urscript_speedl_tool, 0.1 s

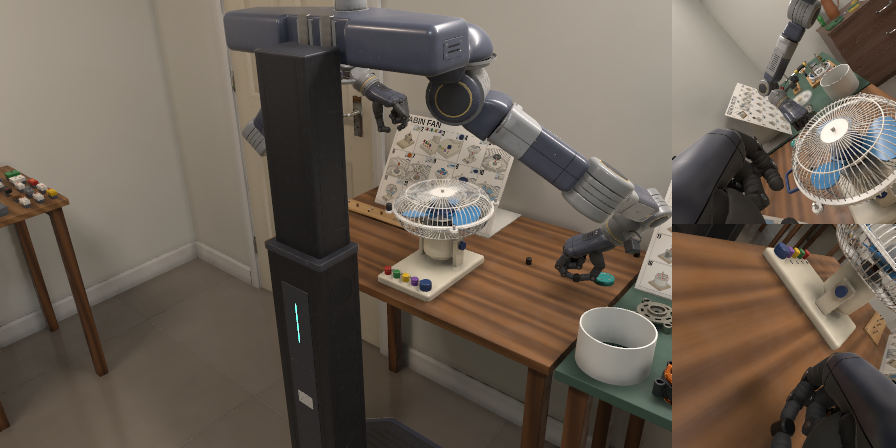R 515 774 1220, -3 99 11, -93 -7 37, 2, tips 18 34 106, 18 58 108, 7 43 66, -9 40 59, -21 40 53. L 128 495 1551, 22 96 -20, -71 29 64, 14, tips 17 -26 107, 17 -67 108, 7 -43 74, -10 -40 66, -21 -39 59. Base. Camera 811, -3 44 90, 100 6 0

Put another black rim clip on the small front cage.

speedl(in_tool([0.036, 0.201, -0.140, -0.01, 0.01, -0.19]), a=5) # right
rq_move(255) # right
set_thumb([0.000, 0.000, 0.000]) # right
set_index([0.000, 0.000, 0.000]) # right
set_middle([0.000, 0.000, 0.000]) # right
set_ring([0.000, 0.000, 0.000]) # right
set_little([0.000, 0.000, 0.000]) # right
speedl(in_tool([0.000, 0.000, 0.000, 0.00, 0.00, 0.00]), a=5) # left
rq_move(218) # left
set_thumb([0.000, 0.000, 0.000]) # left
set_index([0.000, 0.000, 0.000]) # left
set_middle([0.000, 0.000, 0.000]) # left
set_ring([0.000, 0.000, 0.000]) # left
set_little([0.000, 0.000, 0.000]) # left
set_base([0.000, 0.000, 0.00])
